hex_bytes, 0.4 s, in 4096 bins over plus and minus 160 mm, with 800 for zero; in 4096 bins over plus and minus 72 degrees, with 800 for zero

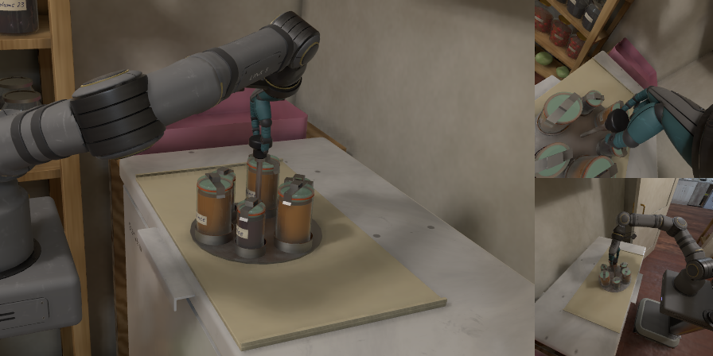R 8 383 1073, 0 100 0, -23 0 97, 31, tips 13 9 104, 13 69 105, 5 36 62. Base. Camera 562, 2 39 92, 100 -5 0

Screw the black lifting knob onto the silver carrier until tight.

7FB8028057FA80362E9BA800800800800800800800800800800800800
